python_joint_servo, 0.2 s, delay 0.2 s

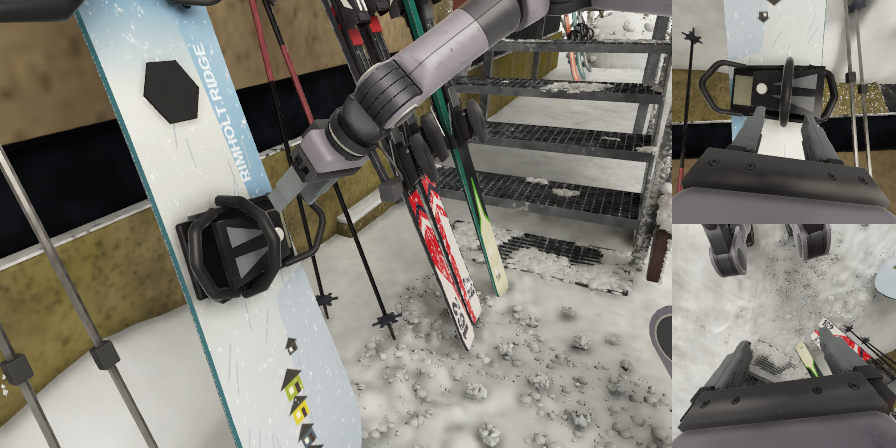R joints 111 7 -83 95 -68 97 -89, 341 20 775, 0 0 -100, 0 100 0, 94. L joints 100 28 114 84 127 50 77, 349 764 590, 48 50 -72, -58 80 17, 52. Torso joints 49. Camera -295 852 842, 88 -20 -42, -24 -97 -4
right.servo_j([1.942, 0.114, -1.448, 1.655, -1.187, 1.693, -1.553])
right.gripper.move(0.094)
left.servo_j([1.751, 0.483, 1.988, 1.458, 2.221, 0.875, 1.341])
left.gripper.move(0.052)
torso.move(0.049)

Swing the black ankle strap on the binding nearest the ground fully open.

left.servo_j([1.663, 0.505, 2.082, 1.384, 2.498, 0.774, 1.254])
